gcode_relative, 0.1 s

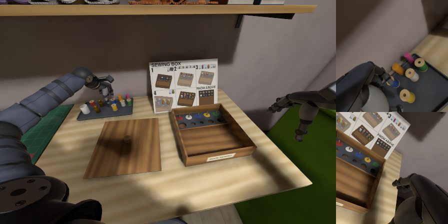R 495 -225 1036, 0 0 -100, 94 34 0, 96, tips 15 -12 123, 21 106 124, 4 106 125, -13 107 122, -28 104 102. L 560 553 892, 0 0 -100, -94 -34 1, 29, tips 15 -16 124, 16 -77 125, 6 -44 74, -10 -40 66, -21 -39 60. Base. Head 20 42. Camera 129 29 1310, 70 25 -67, 34 -94 0

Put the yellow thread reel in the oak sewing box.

T2 G91 G1 X1.3 Y-0.8 Z-5.4 A0.0 B0.0 C0.0 S29.7
